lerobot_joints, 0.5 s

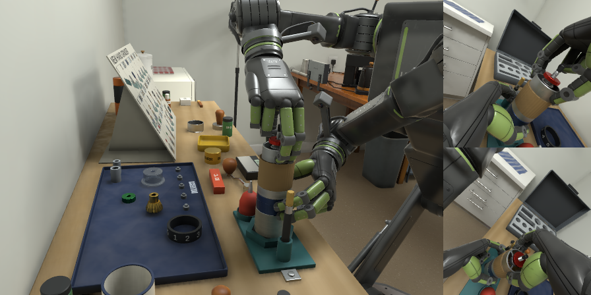R joints 96 23 -92 84 103 -54 -13, 521 23 165, 0 0 -100, 32 95 0, 41, tips 14 18 124, 24 74 125, 6 74 125, -10 43 56, -22 41 51. L joints 90 -1 -127 102 31 -109 -144, 519 24 73, 90 -22 -38, -24 -97 0, 47, tips 15 -16 124, 24 -78 125, 6 -78 126, -10 -42 56, -22 -42 51. Torso joints 365. Base. Camera 859 405 350, -49 -80 -35, -86 51 3
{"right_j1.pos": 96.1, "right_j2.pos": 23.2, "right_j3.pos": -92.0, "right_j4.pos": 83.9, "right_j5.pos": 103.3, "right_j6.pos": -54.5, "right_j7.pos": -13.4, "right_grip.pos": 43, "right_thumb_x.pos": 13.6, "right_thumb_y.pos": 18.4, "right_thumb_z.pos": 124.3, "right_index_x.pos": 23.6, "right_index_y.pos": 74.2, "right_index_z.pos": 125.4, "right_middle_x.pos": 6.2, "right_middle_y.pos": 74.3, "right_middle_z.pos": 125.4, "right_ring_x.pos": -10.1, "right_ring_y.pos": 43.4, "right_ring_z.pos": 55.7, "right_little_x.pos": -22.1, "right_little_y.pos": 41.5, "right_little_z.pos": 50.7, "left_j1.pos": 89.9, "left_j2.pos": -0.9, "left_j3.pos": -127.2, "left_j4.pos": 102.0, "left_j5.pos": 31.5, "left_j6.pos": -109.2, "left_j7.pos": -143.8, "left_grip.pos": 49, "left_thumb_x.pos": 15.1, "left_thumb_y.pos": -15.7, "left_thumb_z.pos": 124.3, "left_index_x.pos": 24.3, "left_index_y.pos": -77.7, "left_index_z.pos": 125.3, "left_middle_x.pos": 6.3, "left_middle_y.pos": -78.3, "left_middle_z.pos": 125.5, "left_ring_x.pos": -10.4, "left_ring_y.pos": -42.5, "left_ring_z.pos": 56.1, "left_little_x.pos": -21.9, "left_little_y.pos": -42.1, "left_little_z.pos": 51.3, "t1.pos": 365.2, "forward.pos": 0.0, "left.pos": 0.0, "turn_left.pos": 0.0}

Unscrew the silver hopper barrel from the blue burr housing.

{"right_j1.pos": 89.5, "right_j2.pos": 6.1, "right_j3.pos": -80.6, "right_j4.pos": 48.3, "right_j5.pos": 119.6, "right_j6.pos": -90.9, "right_j7.pos": -79.8, "right_grip.pos": 27, "right_thumb_x.pos": 16.4, "right_thumb_y.pos": 38.2, "right_thumb_z.pos": 120.3, "right_index_x.pos": 22.0, "right_index_y.pos": 63.1, "right_index_z.pos": 123.3, "right_middle_x.pos": 6.3, "right_middle_y.pos": 63.3, "right_middle_z.pos": 122.4, "right_ring_x.pos": -10.2, "right_ring_y.pos": 43.6, "right_ring_z.pos": 55.6, "right_little_x.pos": -21.8, "right_little_y.pos": 41.5, "right_little_z.pos": 50.6, "left_j1.pos": 89.1, "left_j2.pos": -1.2, "left_j3.pos": -127.7, "left_j4.pos": 101.4, "left_j5.pos": 31.1, "left_j6.pos": -108.7, "left_j7.pos": -143.5, "left_grip.pos": 34, "left_thumb_x.pos": 13.8, "left_thumb_y.pos": -45.6, "left_thumb_z.pos": 117.2, "left_index_x.pos": 21.7, "left_index_y.pos": -60.6, "left_index_z.pos": 121.6, "left_middle_x.pos": 5.5, "left_middle_y.pos": -62.0, "left_middle_z.pos": 122.0, "left_ring_x.pos": -10.2, "left_ring_y.pos": -42.4, "left_ring_z.pos": 56.2, "left_little_x.pos": -21.2, "left_little_y.pos": -41.2, "left_little_z.pos": 52.0, "t1.pos": 370.7, "forward.pos": 0.0, "left.pos": -0.1, "turn_left.pos": 0.0}
